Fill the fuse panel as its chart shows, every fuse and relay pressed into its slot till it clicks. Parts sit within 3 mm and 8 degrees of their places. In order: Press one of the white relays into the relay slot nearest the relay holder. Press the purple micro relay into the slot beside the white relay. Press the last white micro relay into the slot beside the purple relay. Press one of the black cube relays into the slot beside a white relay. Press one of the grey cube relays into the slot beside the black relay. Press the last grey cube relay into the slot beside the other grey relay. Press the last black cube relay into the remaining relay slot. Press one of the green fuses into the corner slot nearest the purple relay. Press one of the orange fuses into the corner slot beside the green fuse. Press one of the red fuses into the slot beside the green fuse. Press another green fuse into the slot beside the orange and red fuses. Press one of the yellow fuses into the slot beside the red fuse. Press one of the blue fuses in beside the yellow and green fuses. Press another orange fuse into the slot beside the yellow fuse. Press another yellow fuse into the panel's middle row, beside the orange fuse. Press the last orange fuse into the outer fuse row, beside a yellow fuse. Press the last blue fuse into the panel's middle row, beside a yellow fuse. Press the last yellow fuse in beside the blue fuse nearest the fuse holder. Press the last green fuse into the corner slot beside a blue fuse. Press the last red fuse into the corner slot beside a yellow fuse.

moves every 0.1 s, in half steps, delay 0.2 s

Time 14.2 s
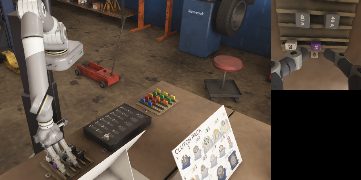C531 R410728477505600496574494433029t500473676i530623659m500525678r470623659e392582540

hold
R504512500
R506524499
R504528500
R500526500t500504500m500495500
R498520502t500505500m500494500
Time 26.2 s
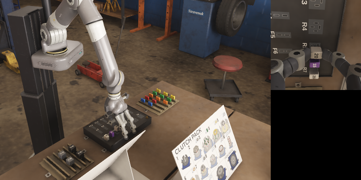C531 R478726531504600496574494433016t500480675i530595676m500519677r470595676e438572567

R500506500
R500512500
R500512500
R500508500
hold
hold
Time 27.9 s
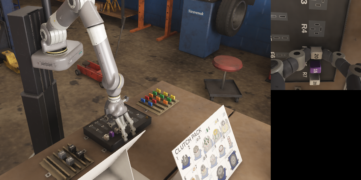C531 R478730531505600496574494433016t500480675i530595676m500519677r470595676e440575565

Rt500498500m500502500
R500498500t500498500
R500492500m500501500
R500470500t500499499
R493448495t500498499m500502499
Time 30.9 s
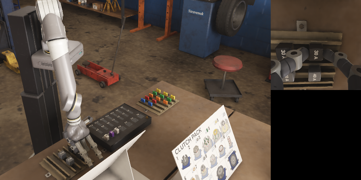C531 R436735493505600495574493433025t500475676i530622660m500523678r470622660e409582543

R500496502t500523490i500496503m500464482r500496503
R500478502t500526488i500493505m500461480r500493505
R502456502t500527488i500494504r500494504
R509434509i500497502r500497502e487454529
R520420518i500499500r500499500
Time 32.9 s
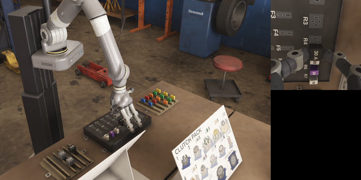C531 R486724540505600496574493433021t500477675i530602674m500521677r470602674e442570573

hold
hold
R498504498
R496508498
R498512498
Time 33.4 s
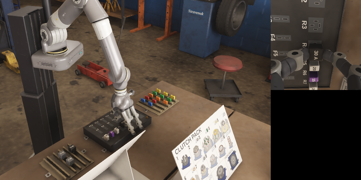C531 R486726540505600496574493433021t500477675i530602674m500521677r470602674e443571572

R500512500
R500506500
hold
hold
R500510500
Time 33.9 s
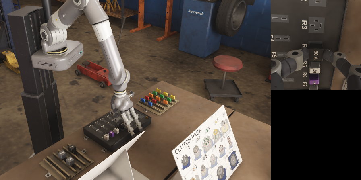C531 R486728540505600496574493433021t500477675i530602674m500521677r470602674e443573571

R500518500
R500522500
R500524500
R500522500
hold
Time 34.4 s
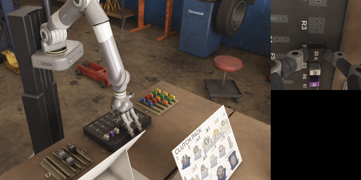C531 R486731540506600496574493433021t500477674i530602674m500521677r470602674e445574570

hold
R500508498t500513495i500503498m500479492r500503498
R500500498t500501500i500501500m500499500r500501500
R500498500t500499500m500501500
Rt500498500m500502500
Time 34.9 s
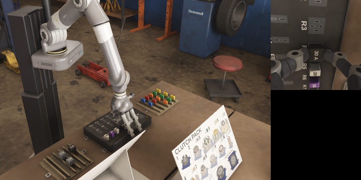C531 R486730540506600496574493433023t500476674i530602674m500522677r470602674e444574571

R500498500
R500492498
R500472500t500499500i500504498m500501500r500504498
R496454496
R476450476i500505497r500505497
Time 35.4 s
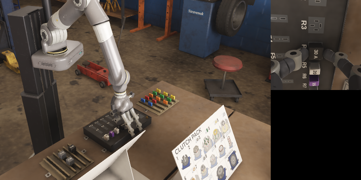C531 R486728539505600496574493433027t500474675i530604673m500524677r470604673e443572572

R451460454t500499500i500508494m500501500r500508494
R436478438t500498501i500514490m500502501r500514490
R429494432i500511492r500511492
R429500430t500498501
R429500430i500505496r500505496
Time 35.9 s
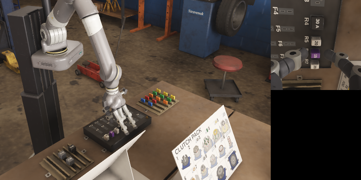C531 R472719527506600496574493433031t500472675i530615666m500526678r470615666e430566567

R427500431i500505495r500505495
R427500431i500505495r500505495
R429502432i500505496r500505496
R429500432i500503497r500506494
R429500432i500503497
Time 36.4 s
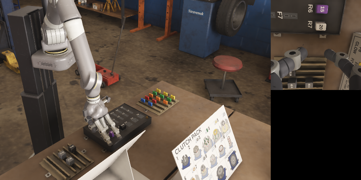C531 R452719508506600496574493433032t500471676i530618663m500527678r470618663e417568556

R429500430i500505496
R429504430i500507494r500503497
R432508434r500503497e451524468
R440522443i500505496r500503497e461532468
R456536456r500503497e475536468
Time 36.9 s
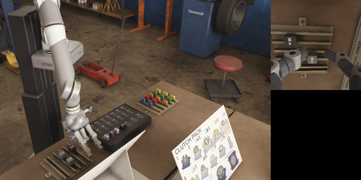C531 R433720489506600496574493433032t500471676i530622659m500527678r470618663e403574548

R476538476r500503497
R491530493
R498516500r500505496
Rr500506495
hold
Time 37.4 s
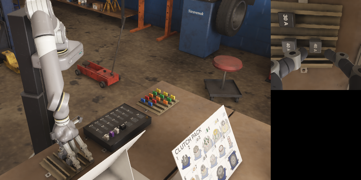C531 R426728482506600496574493433032t500471676i530625657m500527678r470616665e400581542

Rr500505496
R500502500r500505496
R502514500r500505496
R502524500r500504496
R500528500
R500526500t500504500m500496500
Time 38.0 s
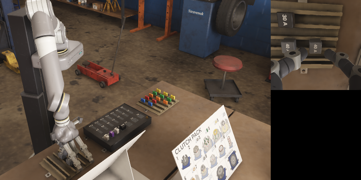C531 R426730482505600496574493433032t500471676i530625657m500527678r470623659e400583540

R500520502t500505500m500495500
R500512500m500495500
Rt500505500m500495500
Rt500505498i500499501m500491497r500504497
Rt500515494i500494505m500476489r500501499
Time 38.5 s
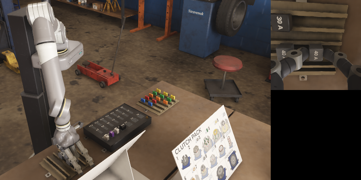C531 R426735482505600496574493433025t500475676i530625657m500523678r470620661e401586539

R500496500t500524489i500493506m500462480r500496503
R500478500t500527488i500493506m500460479r500492506
R502456502i500492506m500460479r500492506
R509430509i500492506r500492506
R522418522i500492506r500492505
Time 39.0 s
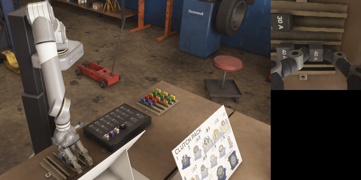C531 R426732482505600496574493433021t500477675i530618663m500521677r470616664e400583541

R546438544i500492505r500492505
R567468566i500492505r500492505
R577490575r500492505
R578498577i500494503r500492504
R578498577
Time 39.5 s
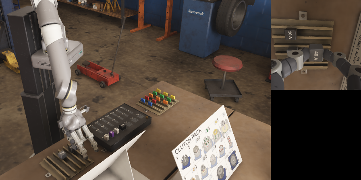C531 R438717494506600495574493433021t500477675i530605671m500521677r470604672e408570552

R578498577i500496502
R578500577i500496502r500496501
R578500577
R578500577
R578500577i500497501
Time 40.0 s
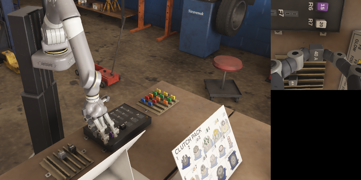C531 R460717515505600495574493433021t500477675i530599675m500521677r470595676e423566562

R577500575
R577500575
R578500577
R575504575
R562520562
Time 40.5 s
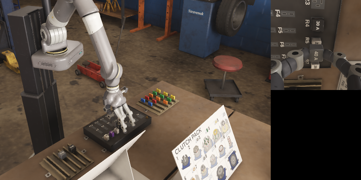C531 R481717536505600495574493433021t500477675i530595676m500521677r470594676e438565575

R547538546
R524540524
R509532507
R500516500
R498504500
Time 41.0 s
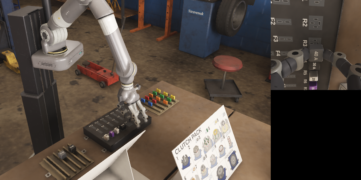C531 R494725549505600496574493433021t500477675i530595676m500521677r470594676e448571579

hold
hold
R500502502
R500506502
R500510502
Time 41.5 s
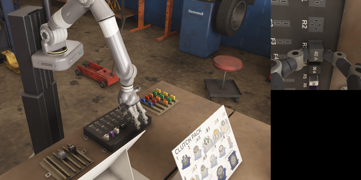C531 R494726549506600496574493433021t500477675i530595676m500521677r470594676e448572578

R500512500
hold
hold
hold
R500510500
R500516500
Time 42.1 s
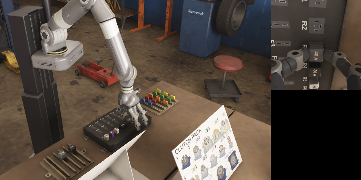C531 R494728549506600496574493433021t500477675i530595676m500521677r470594676e449573578

R500520500
R500524500
R500522500
hold
hold
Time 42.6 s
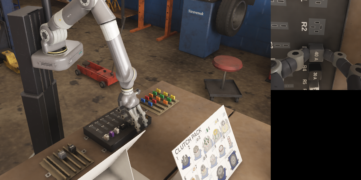C531 R494730549506600496574493433021t500478674i530595676m500522677r470594676e450575577

R500506500500500502500t500513495m500478492
R500500500t500499500m500499500
R500498500t500499500m500501500
R498498500t500498500m500502500
R498498500m500502500
R500492500t500498500i500502499r500502499
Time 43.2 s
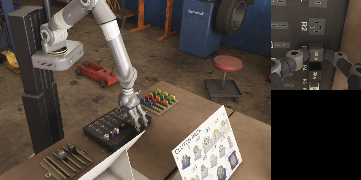C531 R494730549505600496574493433025t500475675i530595676m500524678r470594676e450574578

R500472500i500504498r500504498e482480502
R496452496t500499500i500505498r500505498
R470450479t500499500i500513493m500501500r500512494
R440462459t500498500i500516490r500519489
R424478445t500498501i500516490m500501500r500519488
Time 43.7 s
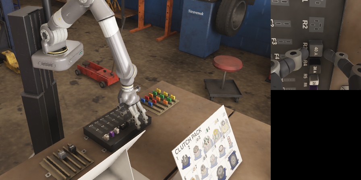C531 R493723548505600495574493433029t500473675i530600674m500525678r470598674e444568578

R418494439i500514490m500501500r500515489
R418500439i500511492r500510493
R418502441t500499500i500507494r500506495
R416500440
R416500440i500502498
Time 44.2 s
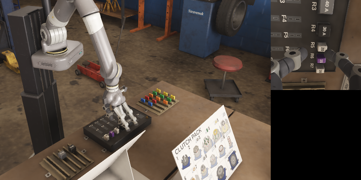C531 R472719533505600496574493433032t500471676i530622660m500527678r470622659e429564568

R418500439r500501499
R418500439
R416500440
R416500442
R418500441
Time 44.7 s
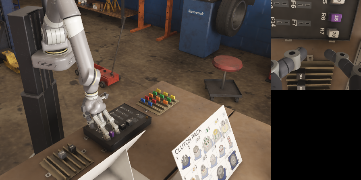C531 R448719516505600496574493433033t500471676i530624657m500527678r470624657e413565559

R418500439
R416504440
R418508441
R431522450
R446534463
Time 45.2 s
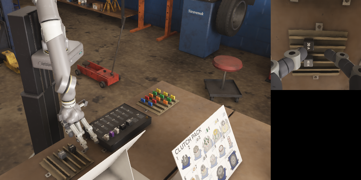C531 R425719500505600496574494433033t500471676i530624657m500527678r470624657e398568551

R470538479498498500500
R489532491
R500518500
R502504500
R500500500
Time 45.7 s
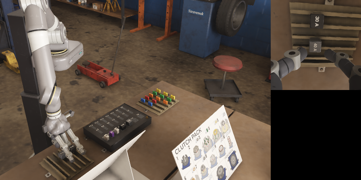C531 R415728493505600496575493434033t500471676i530624657m500527678r470624657e394575545

hold
R500502500
R500512500
R500522500
R500528500
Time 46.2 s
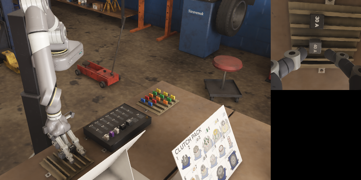C531 R415729492505600495575493434033t500471676i530624657m500527678r470624657e394576544

R500528500t500504500m500496500
R500520500
R500512500t500504500m500496500
Rt500504500m500495500
Rt500499500m500499500
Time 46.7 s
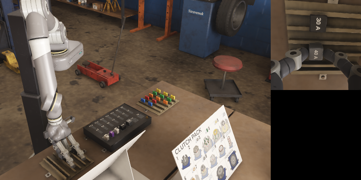C531 R415735492505600495575493434026t500474676i530624657m500524678r470624657e395580541

Rt500509497i500497503m500485495r500497503
R500496502t500520492i500493506m500470486r500494505
R500480502t500528488i500493506m500460479r500493506
R500460502i500492506m500462480r500492506
R507436505t500527488i500492506m500461479r500492506
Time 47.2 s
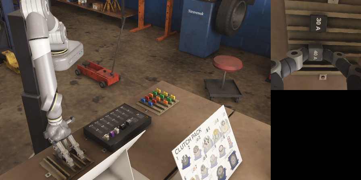C531 R415734492505600495575493434021t500476675i530619662m500520677r470619661e395579542

R517422514i500492506r500492506
R543436532i500492505r500492505
R567462550502502500500i500492505r500492505
R580484559i500492505r500492505
R582496561i500492504r500492505
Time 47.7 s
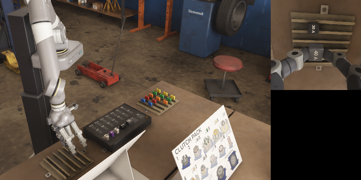C531 R424718499505600495574493434021t500476675i530607670m500521677r470607670e398567553

R580500561r500492504
R580500561e548492524
R582500563i500495502r500496502
R582500563r500497501
R580500563
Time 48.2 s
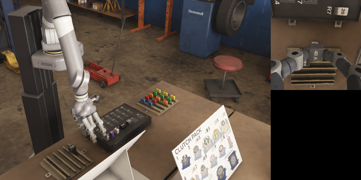C531 R447717516505600495574493433021t500476675i530598675m500521677r470597675e414563561

R582498561
R580498561
R580500561
R582500561
R582500563
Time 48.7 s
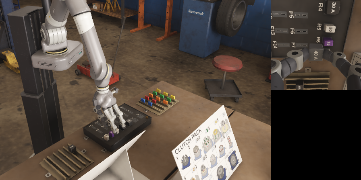C531 R469717533505600495574493433021t500476675i530595676m500521677r470595676e429563570

R580500563
R580500561
R582500561
R578506559
R563524548
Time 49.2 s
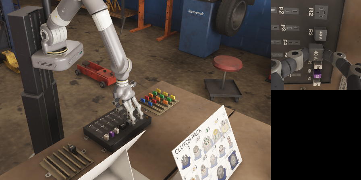C531 R492717550505600496574493433021t500476675i530595676m500521677r470595676e443565581

R543538532
R522538516
R507530505
R500516502
hold
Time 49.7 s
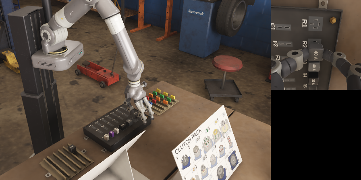C531 R503726558505600496574494433021t500476675i530595676m500521677r470595676e453572585

hold
hold
R500502498
R500504498
R498508498
R498512500
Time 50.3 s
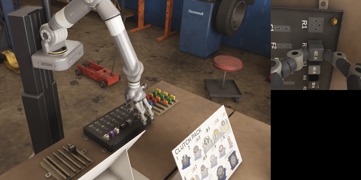C531 R503727558505600496574493433021t500476675i530595676m500521677r470595676e453573584

R500508500
hold
R500502500
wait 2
R500510500
R500516500
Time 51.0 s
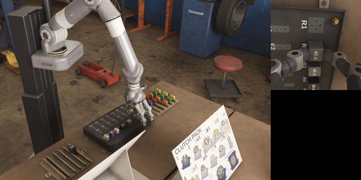C531 R502728558505600496574493433021t500476675i530595676m500521677r470595676e454574584

R500520500
R500524500
R500522500
hold
hold
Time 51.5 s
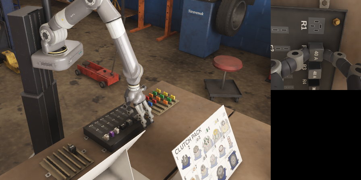C531 R502730558505600496574493433021t500477674i530595676m500521677r470595676e455576583

R500506498t500513495m500479492
R500500498t500499500m500499500
R500498500t500499500m500501500
R500498500t500498500m500502500
R500498500m500501500
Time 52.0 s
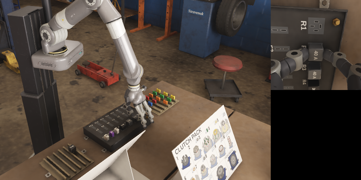C531 R502730558505600496574493433025t500474675i530595676m500523677r470595676e455575583

R500492500
R500472500
R496452496
R470450479i500502499m500501500r500502499
R442460459t500499500i500515492m500502500r500515492
R427478447t500498501i500517491r500517491
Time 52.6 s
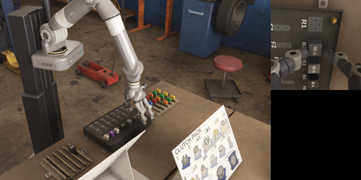C531 R502723557506600495574493433027t500473675i530595676m500524677r470595676e449569584

R420494443i500516490m500502501r500516490
R418502443t500498501i500515489r500515490
R418500441i500513490r500512491
R416500440m500501500r500509493
R416500442
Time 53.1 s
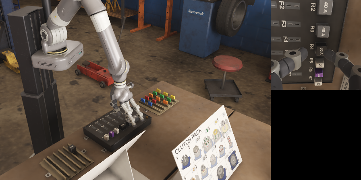C531 R481719542506600496574493433032t500472676i530617663m500526678r470618662e435564574

R418500441i500502498r500504496
R418500443r500503497
R418500441r500503497
R418500441r500504496
R418500441e438504466
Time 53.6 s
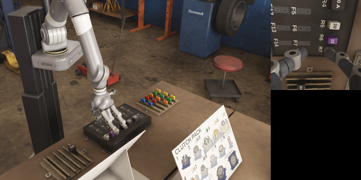C531 R457719526505600496574493433033t500471676i530624657m500527678r470622660e420563564

R418502441
R418504443r500503497
R420508445
R431522452
R448536463
